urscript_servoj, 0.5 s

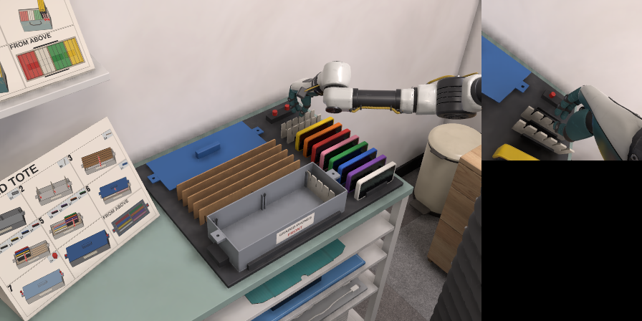R joints 11 44 65 8 -54 55, 432 -671 91, 5 -9 -99, 52 -85 11, 10, tips 15 34 125, 24 59 125, 6 59 125, -10 40 66, -22 39 60. Torso joints 435. Base. Camera 692 678 1106, -4 -74 -67, -100 7 -1
servoj([0.2001, 0.7637, 1.1371, 0.1424, -0.9392, 0.9633])
rq_move(230)
set_thumb([0.015, 0.034, 0.125])
set_index([0.024, 0.059, 0.125])
set_middle([0.006, 0.059, 0.125])
set_ring([-0.010, 0.040, 0.066])
set_little([-0.022, 0.039, 0.060])
set_torso([0.435])
set_base([0.000, 0.000, 0.0000])

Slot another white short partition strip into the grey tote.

servoj([0.2191, 0.7323, 1.0733, 0.1145, -0.8924, 0.9612])
rq_move(231)
set_little([-0.021, 0.039, 0.059])
